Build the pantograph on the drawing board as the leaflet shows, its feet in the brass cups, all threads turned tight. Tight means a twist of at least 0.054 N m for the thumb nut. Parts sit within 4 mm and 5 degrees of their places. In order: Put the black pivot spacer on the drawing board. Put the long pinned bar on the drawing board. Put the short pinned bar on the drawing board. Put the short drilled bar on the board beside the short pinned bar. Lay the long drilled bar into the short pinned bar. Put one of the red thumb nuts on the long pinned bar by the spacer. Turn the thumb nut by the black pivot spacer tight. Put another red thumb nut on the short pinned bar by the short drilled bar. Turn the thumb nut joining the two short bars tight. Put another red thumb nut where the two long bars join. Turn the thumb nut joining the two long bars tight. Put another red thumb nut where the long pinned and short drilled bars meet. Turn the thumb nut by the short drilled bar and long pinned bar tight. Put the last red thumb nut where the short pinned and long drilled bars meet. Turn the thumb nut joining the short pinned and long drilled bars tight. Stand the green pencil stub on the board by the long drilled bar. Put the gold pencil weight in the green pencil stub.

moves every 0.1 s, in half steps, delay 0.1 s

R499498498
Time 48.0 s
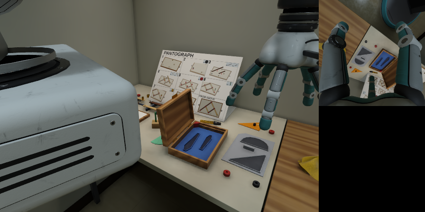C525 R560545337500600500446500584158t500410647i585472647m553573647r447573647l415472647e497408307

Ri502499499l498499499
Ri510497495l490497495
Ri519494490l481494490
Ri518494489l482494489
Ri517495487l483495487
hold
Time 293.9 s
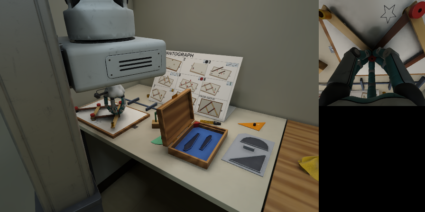C525 R441610464500600500506500600018t500484646i516495646m510515646r489514647l484495646e448448438

R499498498500558500500
R500500497500588500500r506493496
R500500497500600500500t500506497m496494496r506492495l507502496
R502498499500600500500i492503496m495493496l508502496
R502498499500600500500t500507497i491503495m494492495r507490494l509503495
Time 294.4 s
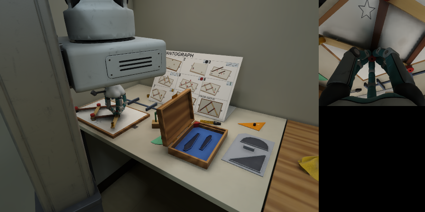C525 R441610464500600500558500581018t500484646i516495646m510514646r490514647l484495646e448448438

R499498498500600500500
R499498498500602500500
R502498499500596500500
R502500499500584500500
R500500497502574499500
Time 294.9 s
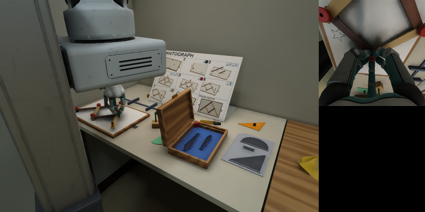C525 R441610464500600499600500502017t500484646i516495646m510514646r490514647l484495646e448448438

R499500498502570499500t500506497i492504496m494495496r505491495l508501496
R499500498501570502500i494505496m494496497r503491496l507500497
R500500497501570502500l507499497
R500500497500570500500i492506496m492496496r503489495l508499497
R500500497500570500500t500507496i492507495m490495495r503488494l509499496
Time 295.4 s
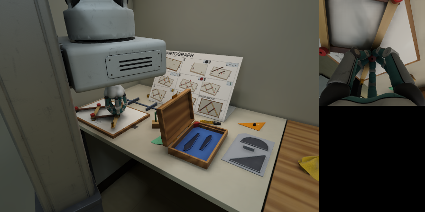C525 R441610464500600500580500440018t500484646i515493646m512513646r491515647l484496646e448448438

R500500497500558500500i492509495m488496495r502486493l510499495
R500498497500532500500i494510496r500485494l511497495
Ri495512496m487497495r499484494
hold
hold
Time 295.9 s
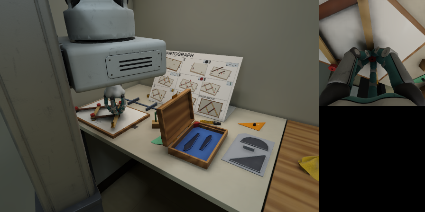C525 R441610464500600500551500414017t500485646i514492646m513512645r494516647l485496646e448448438

Rt500503499i497505498m494498498r501492497l506498498
Rt500501500i499499500m499500500r500499500l501500500
Rt500499500i500499500m501500500r499500500l499500500
Ri500499500m500501500r499500500
Rt500499499i501500499m500501499r498500499l499499499
Rm500502499r498501499
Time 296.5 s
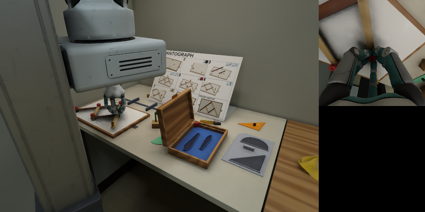C525 R441610464500600500551500414021t500483646i515491647m515513646r493518647l483496646e448448438

Rt500496500i504499500m502504500r496504500l496498500
Rt500494500i507500500m501506500r495503500
Ri506501500m500505501r495501500l496498501
Rt500497501i504502501m499503501r497499500
Rm499501501r498499500
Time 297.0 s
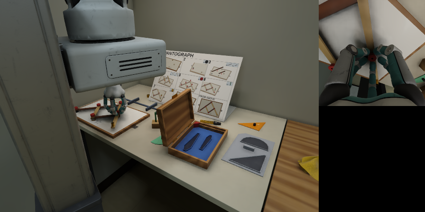C525 R441610464500600500551500414031t500477646i521491646m515518646r488520646l479494646e448448438

R502484499
R505466496m499500500
R518444491
R538430484t500502500i498501500m499499500r500499500l501500500
R567440473t500503499i496502498m498497499r501497499l503500499
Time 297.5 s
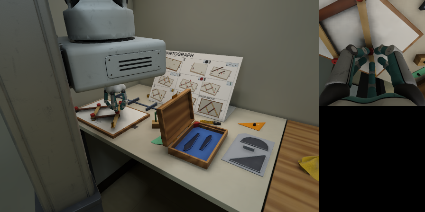C525 R444601463500600500551500414031t500477647i523492647m514519647r486519646l478493646e449442436

R590464463t500506497i492503496m495494497r504493497l507502497
R608484457499498498500t500501500i499500500m500501500r500501500l499500500
R615494454t500499501m501501501r500501501l498500501
R617498453500498500500i503499502
R613500454500498500500
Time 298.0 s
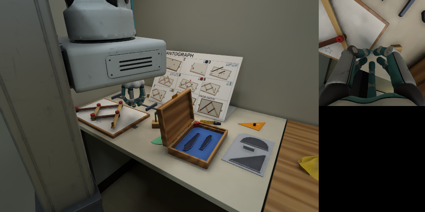C525 R470594453500600500551500414026t500479646i519494646m513517646r488518646l480494646e467432431

R599500459t500499500
R579500466
R552504479
R528510487
R510514493
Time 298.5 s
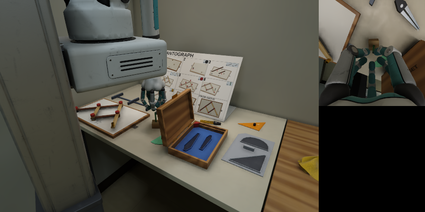C525 R491595445500600500552500415027t500478647i520493646m513518646r487518646l479494646e486432428

R502516496500498500500
R500512497
hold
hold
hold
R498508497
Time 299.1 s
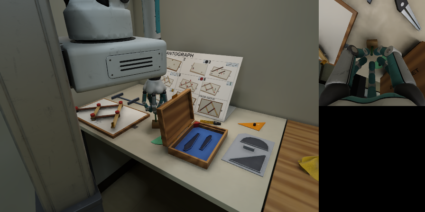C525 R492598444500600500553500415027t500478647i520493646m513518646r488518646l479494646e488435430

R498518497
R499522498
R499520498t500502500i499501500m499499500r501499500l501500500
R500516497t500505500i496502500m497496500r502496500l504501500
R500508497
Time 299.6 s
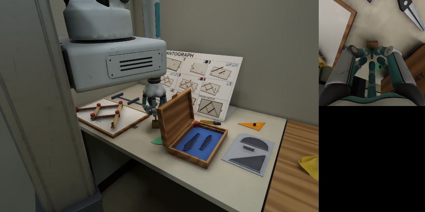C525 R492603444500600500553500415027t500479647i520494647m513517647r488517646l479494646e489439433

R500502497t500505500i495501500m497496500r503496500l504501500
Rt500505500i495501500m497496500r503496500l504501500
Rt500505500i495501500m497496500r503496500l504501500
Rt500505500i495502500m497496500r503496500l504501500
Rt500505500i495502500m497496500r503496500l505501500
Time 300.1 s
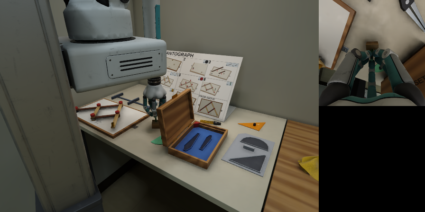C525 R492604444500600500553500415012t500487647i513496647m509512647r491512647l485495646e489440433

Rt500505500i494502500m496495500r503496500l505501500
Rt500506499i492502501m496495499r504495499l505502500
Rt500502499i492502501m496494501r502496500l506502499
Ri498501498m499499499r501499499l508502501
Rt500504498i493502496m497495496r504495497l508502500
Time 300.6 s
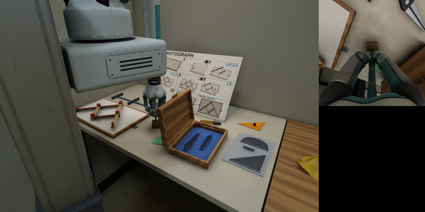C525 R492604444500600500553500415005t500491648i509497651m506509649r493509649l489497648e489440433

Rt500508496i489504493m493491492r507492494l508502494
Rt500507497i489503495m494492494r506493495
hold
Ri490503495
Rl507503496
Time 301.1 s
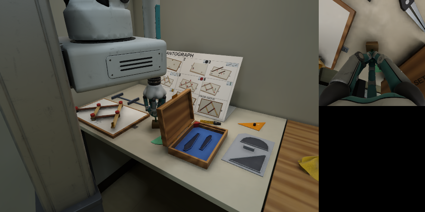C525 R492604444500600500553500415003t500491648i508497650m506508648r494509648l490497648e489440433

hold
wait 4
R499484498
R498464497
R498436497
R495420496
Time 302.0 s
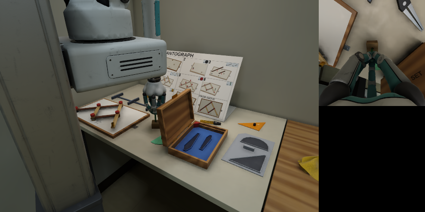C525 R492599444500600500553500415003t500491648i508498650m506508648r494509648l490497648e488437431

R480428493
R458450487i488503494m494491494r507493495l508503495
R426474480t500507496i487503493m493490493r507492494l509504494
R401490477i488503494m494491494r507493495l508504495
R383498472t500506497i489503494m494492495r506493496l506503496
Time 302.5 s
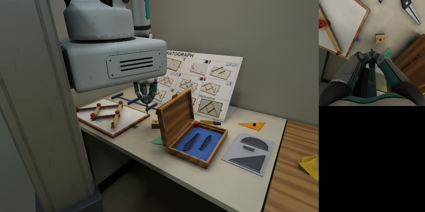C525 R480585442500600500553500415003t500492648i508498650m506508648r494509648l490497647e479423422

R377500469r507493495l507503495
R379500468t500507497i487504493m493491494r507492495l508503495
R387498472t500507496m493490493r507491494
R410498479
R436498485
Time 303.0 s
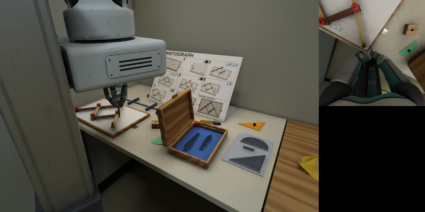C525 R449586434500600500553500415003t500492648i508498650m506508648r494509648l490498647e455422421

R465504493500500500500
R486508498t500505497i489503494m494492495r506494495l506502497
R497508500
R500506500
R500504500l506502497
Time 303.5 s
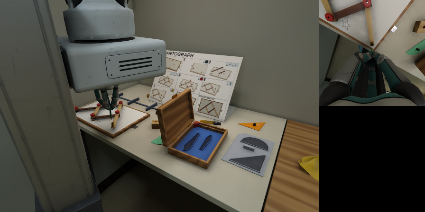C525 R442588432500600500553500415003t500491647i508498650m505508648r494509648l490498647e447424421

R502502499
hold
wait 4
R502500499
hold
hold
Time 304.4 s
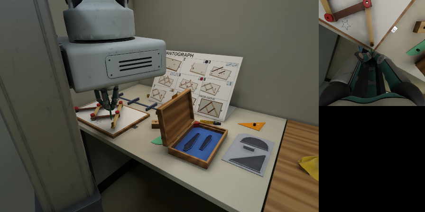C525 R442588433500600500553500415004t500491647i508498650m505508648r494509648l490497647e446425421

hold
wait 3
R503502500
R504504502
R504510502
R503514500
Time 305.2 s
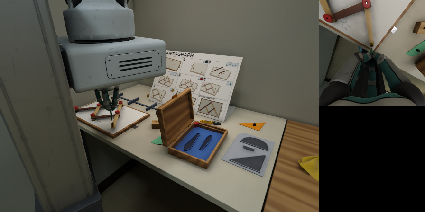C525 R443589433500600500553500415004t500491647i508498650m505508648r494509648l490497647e447425422

R502520499
R500524497t501505498m494491494r506494496l505502497
R500526497
R502526499
R502524499
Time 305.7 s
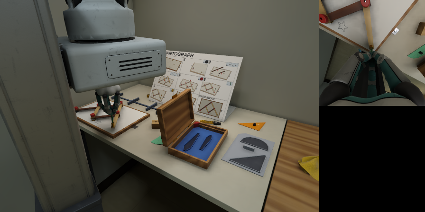C525 R443595433500600500553500415004t500491648i508497650m505508648r494509648l490497647e445431426

R503522498
R503518498
R502512499
R502508499
R502504499
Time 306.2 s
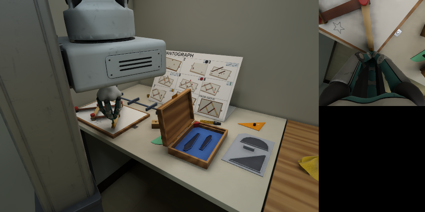C525 R443601433500600500553500415004t500491648i508497650m505508648r494509648l490497647e444436430

hold
hold
Ri490503495m494492495r505495497l504501498
Rt500502499i496502498m498497498r502498499l502500499
Rt500499500i500500499m500501500r500500499l499500500
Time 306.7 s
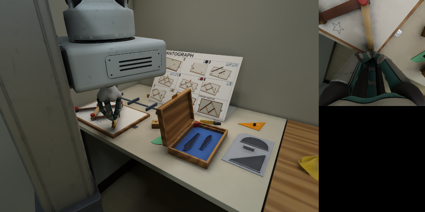C525 R443601433500600500553500415004t500491648i508498650m505508648r494509648l490497647e444437431

Ri501500498r500501500
Rt500499500i501500498m501500500r500501500l499500500
Rt500499500i502499499m501500500r500501500
Rt500497500i503499500m501502500r499502500l498499500
Rt500495499i506498499m503504499r496504499l495498499
